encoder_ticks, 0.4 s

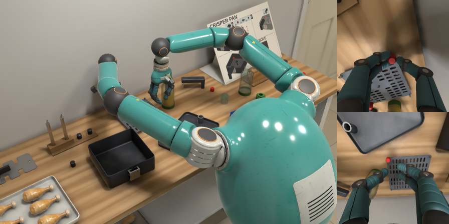R joints 136 24 -85 70 114 -89 -16, 483 110 127, 0 1 -100, -1 100 1, 18, tips 0 -18 146, 12 17 147, -12 17 147. L joints 119 56 -96 60 -71 84 2, 645 256 35, 0 0 -100, 91 -42 -1, 12, tips 0 16 145, 12 -13 146, -12 -13 146. Torso joints 404. Base. Camera -568 810 1068, 64 -44 -63, -58 -81 -2
3596,2320,1076,2842,3347,1040,1861,18,0,-18,146,12,17,147,-12,17,147,3401,2681,961,2726,1238,3001,2074,12,0,16,145,12,-13,146,-12,-13,146,404,0,0,2048

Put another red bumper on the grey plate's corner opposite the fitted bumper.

3596,2320,1076,2842,3347,1040,1861,19,0,-19,146,12,16,147,-12,17,147,3407,2682,962,2724,1239,3008,2073,15,0,17,145,12,-15,146,-12,-14,146,404,0,0,2048
